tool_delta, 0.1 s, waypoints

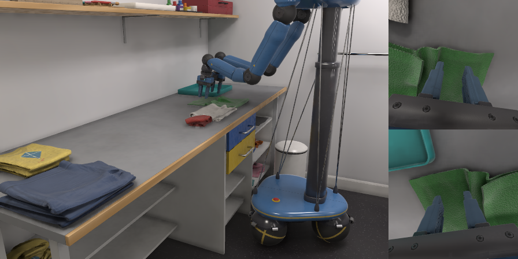R 136 412 2254, -13 99 7, 88 15 -45, 37. L 49 411 2083, -14 99 7, -88 -16 45, 34. Base. Camera 1273, -1 29 96, 100 2 0

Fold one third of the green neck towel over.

R503495496501500500500 L503504497499500500500 B500500500
